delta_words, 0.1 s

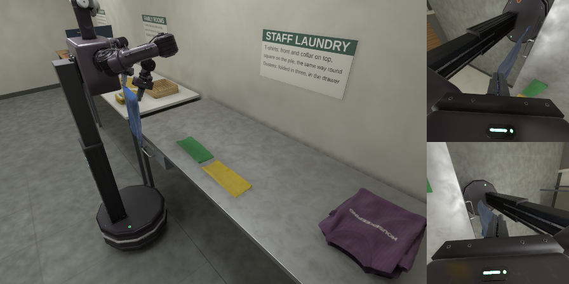R -463 540 1350, -37 89 -27, -72 -46 -52, 2. L -623 523 1586, -7 78 -62, 72 47 52, 2. Base. Camera 1693, -2 54 84, 100 4 0

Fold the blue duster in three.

R down 1 away 1 tipaway 0 open 2 L away 1 tipaway 0 open 2 B500500500
